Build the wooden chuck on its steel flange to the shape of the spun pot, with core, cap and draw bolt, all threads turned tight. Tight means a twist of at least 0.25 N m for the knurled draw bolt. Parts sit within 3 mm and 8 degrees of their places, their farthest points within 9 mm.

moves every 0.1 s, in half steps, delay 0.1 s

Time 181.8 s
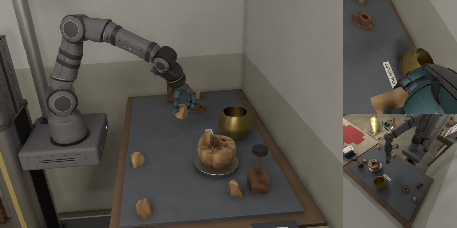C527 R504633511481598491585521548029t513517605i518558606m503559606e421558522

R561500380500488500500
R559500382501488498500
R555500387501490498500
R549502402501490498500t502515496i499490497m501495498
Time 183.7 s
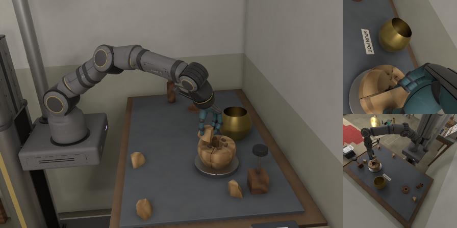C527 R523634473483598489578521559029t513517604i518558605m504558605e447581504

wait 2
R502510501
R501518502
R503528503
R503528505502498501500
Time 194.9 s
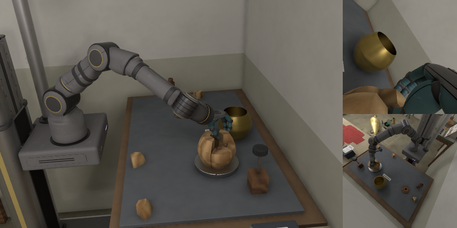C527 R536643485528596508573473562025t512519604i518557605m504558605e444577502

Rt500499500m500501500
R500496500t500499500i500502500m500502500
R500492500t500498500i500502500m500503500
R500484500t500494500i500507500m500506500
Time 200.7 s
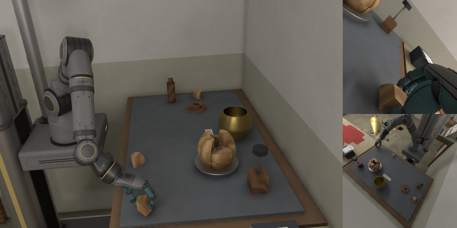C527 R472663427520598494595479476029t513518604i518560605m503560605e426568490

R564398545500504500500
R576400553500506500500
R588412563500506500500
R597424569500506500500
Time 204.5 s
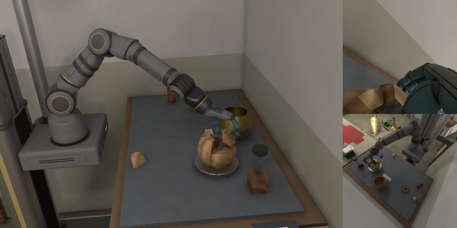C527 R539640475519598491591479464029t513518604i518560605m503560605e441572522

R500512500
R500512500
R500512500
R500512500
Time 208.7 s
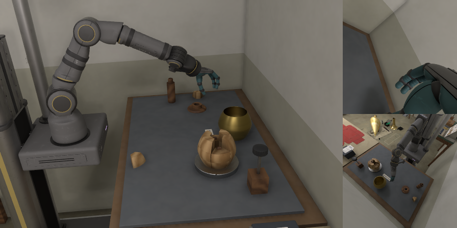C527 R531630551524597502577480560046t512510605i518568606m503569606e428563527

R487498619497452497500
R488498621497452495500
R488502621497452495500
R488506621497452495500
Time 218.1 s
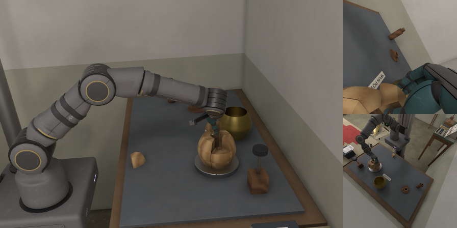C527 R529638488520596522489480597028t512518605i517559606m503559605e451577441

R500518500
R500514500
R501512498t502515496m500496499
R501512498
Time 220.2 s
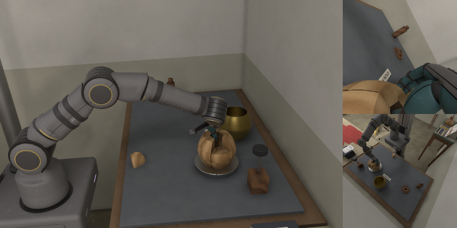C527 R529645488520596522489480597036t512515605i517564606m503563606e453579441

hold
hold
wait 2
Re503502482
R500500500e506504464
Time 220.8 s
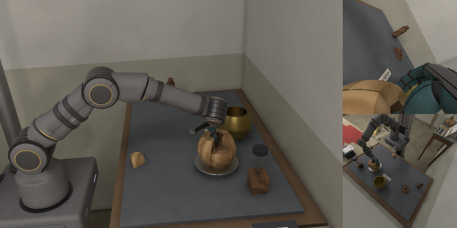C527 R529645488520596522489480597046t513510605i517569606m504569606e453579441

Re508508448
Re510512444
Re510518443
Re510522443
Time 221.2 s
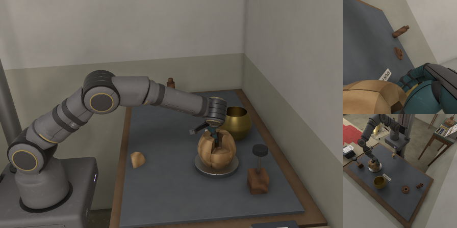C527 R529645488520596522489480597047t513510605i517569606m504569606e454580434

Re510526444
Re511530447
Re510534449
Re512540451
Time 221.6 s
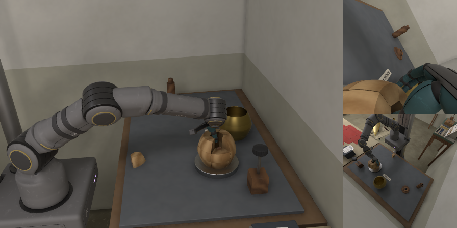C527 R529645488520596522489480597047t513510605i517569606m504569606e455584424

Re511544453
Re512548458
Re511550462
Re512556466
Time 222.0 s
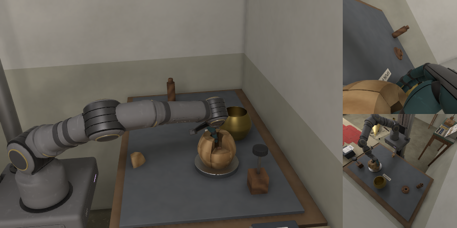C527 R529645488520596522489480597047t513510605i517569606m504569606e457591416

Re509560467
Re512564474
Re510566478
Re511572484
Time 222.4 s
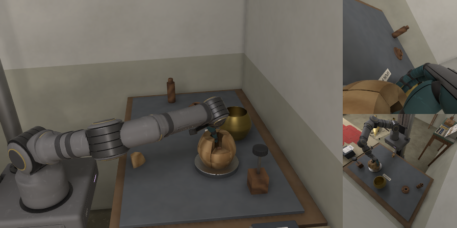C527 R529645488520596522489480597047t513510605i517569606m504569606e459601411

R501498498e509572490
R501492498e507550498
R501484498e504524501
R500468500
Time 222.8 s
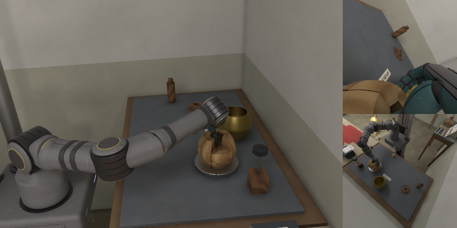C527 R529645487520595522489480597047t513510605i517569606m504569606e461612409

R498452499
R498446501500502500500
R494450500500504500500
R487464501499512502500
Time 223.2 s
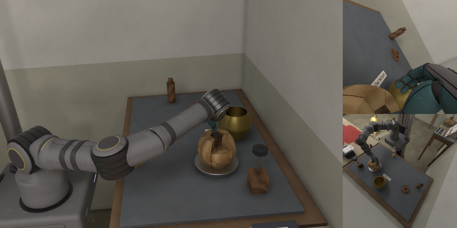C527 R529639487520596522489480597047t513510605i517569606m504569606e461610409

R482478499499520502500
R471490500501530502500
R463496498501536502500
R454498499501542504500
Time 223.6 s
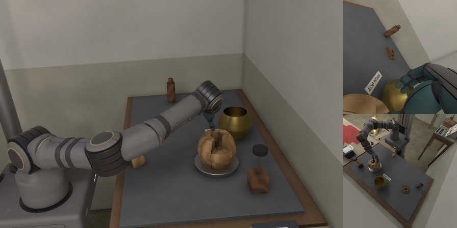C527 R527634488521596520497481598047t513510605i517569606m504569606e458606406

R452500499501544504500e451440459
R452500501501546504500e448428471
R452500501503546505500
R451498503503548505500
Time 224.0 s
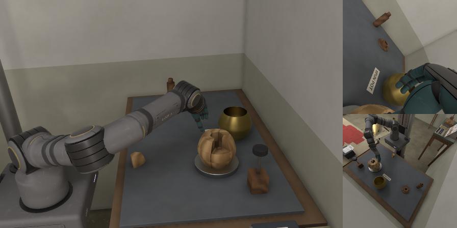C527 R519634487524596514524480595047t513510605i517569606m504569606e450596398

R450500500503548505500
R452500501503548505500
R452500501503546505500
R452498501503546503500
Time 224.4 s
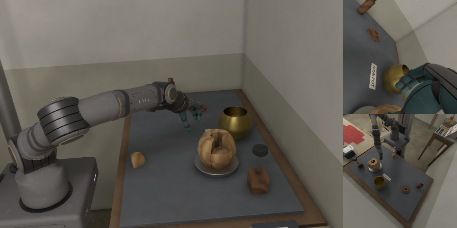C527 R511633487525597508550480584047t513510605i517569606m504569606e439577401

R452498501503548503500
R452498501505548504500
R454498501505548504500e390440625
R452502499503548505500e413468587
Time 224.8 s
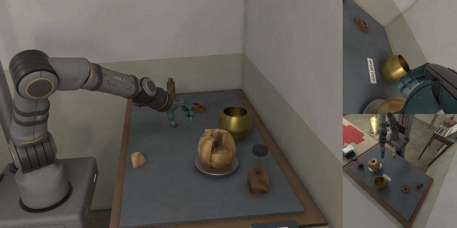C527 R502633488525597504572479567047t513510605i517569606m504569606e421558420

R452506499503548505500e447486541
R452506499503548503500
R454500499504548501500
R454496499504548499500
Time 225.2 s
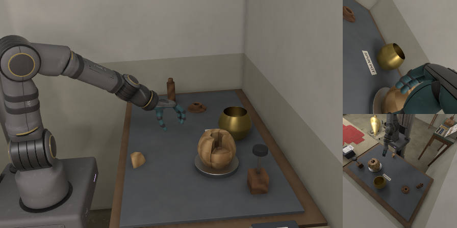C527 R494634488523597498588480544047t513510605i517569606m504569606e409554430

R454496499506548502500
R454498499506546502500e504502499
R454500499504548501500e509502507
R454500501504546501500e508500515
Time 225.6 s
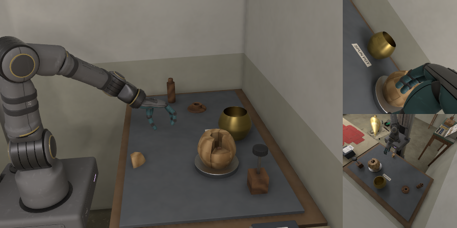C527 R486633487522597495596479517047t513510605i517569606m504569606e409554429

R454500499504548501500e504500522
R454500499504548499500e498498530
R454500499504548499500e489498538
R454506499504546499500e482498549
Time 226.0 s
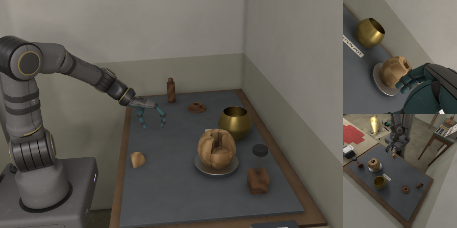C527 R479634488520598492598480493047t513510605i517569606m504569606e410554431

R454516499504546501500e473498559
R454534499502548499500e462502576
R454550499502548499500e448510593
R457568498502544499500e441520606
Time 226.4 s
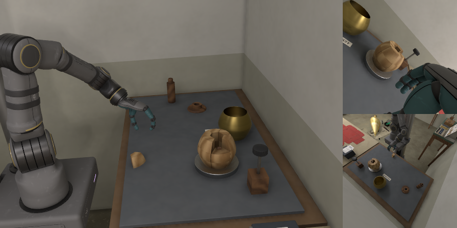C527 R470636488518598489591479463047t513510605i517569606m504569606e406554441

R461580499504540499500e440528610
R469580499502532499500e446536601
R480572498502524501500e456538587
R488554499502514501500e468532560
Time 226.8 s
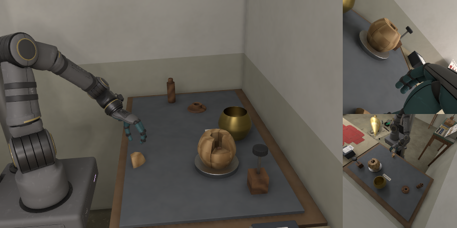C527 R463647488516598487580479443047t513510605i517569606m504569606e396558459

R494536498
R499520498
hold
hold
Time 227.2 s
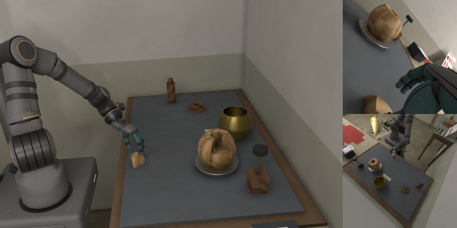C527 R461656488515598486574479437047t513510605i517569606m504569606e392563468

hold
R502514499
R503528497
R503538497e499520531
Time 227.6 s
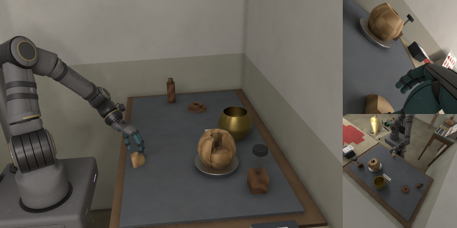C527 R461658488515598486575479437047t513510605i517569606m504569606e392563468

R501536496e505518526
R501532498e506516523
R501528498t500504500i500498500m500497500
R501522498t500507500i500496500m500495500
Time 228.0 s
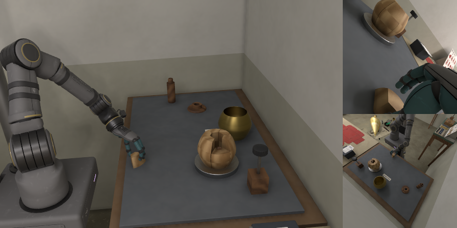C527 R461664487515598486575479437046t513510605i517569606m504569606e392566473

R501514498m500494500
Rt500505500i500495500m500494500
R502502499t500504500i500494500m500494500
Rt500504500i500493500m500494500
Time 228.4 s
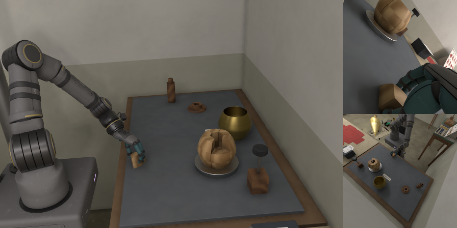C527 R461666487515598486575479437034t513516605i517564606m504562606e392568475

Rt500499500i500493500m500499500
Rt500503499i500497499m500498499
Rt500509498i500495498m500497498
Rt501515497i500493498m500495499
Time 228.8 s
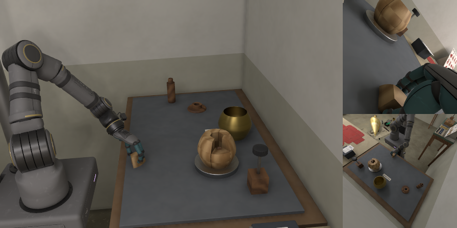C527 R461666487515598486575479437031t513516605i517560606m504560606e392568475

Rt501515497i500491498m500495499
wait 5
R502500499
hold
hold
R501494498
R502484499
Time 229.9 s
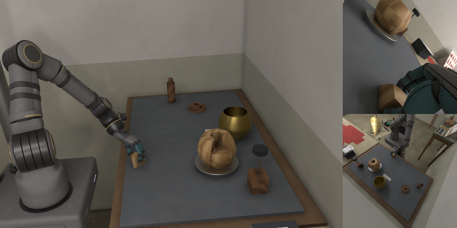C527 R461666487515598486575479437029t513518604i518559605m504559606e392568475

R505464495502502499500
R513442491505502495500
R524420480512506489500e497460437
R536402469517508484500
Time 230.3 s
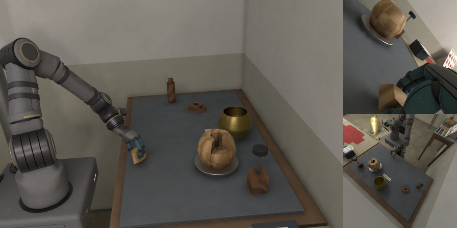C527 R462660487517598488574480436029t513518604i518559605m504559606e392565471

R549394458523512477500
R560394451524516476500e573446361
R568408444524518476500t502515497m500495498e625462340
R573422442522518475500e642486337
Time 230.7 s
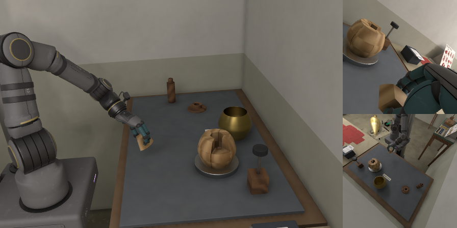C527 R471642481528596499567480428029t513518604i518559605m504559606e396556454

R577440441520520474500e606506374
R582452440515522475500
R582468440512522479500
R582484440509522484500
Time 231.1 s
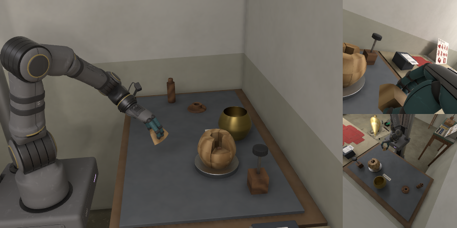C527 R484632471541591505555480419029t513518605i518559605m503559605e415555431

R581494442505522489500e503498526
R583494443504524495500
R585496443500524500500
R585500441496526505500
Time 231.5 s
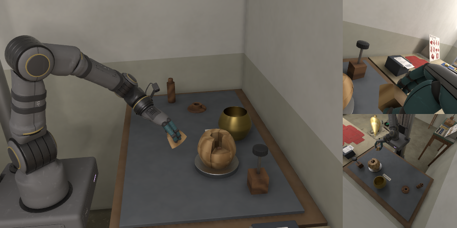C527 R498630461546589502542480412029t513518605i518559605m503559605e416555432

R585502441495526509500
R585500443494526515500
R585498443492526521500
R585498443490526526500
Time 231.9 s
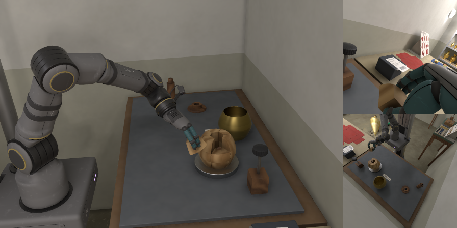C527 R510631453542591495531480407029t513518605i518559605m503559605e431561427

R584500445489526530500e589570500
R584500445490526535500
R576500451492524535500
R567498455495522534500
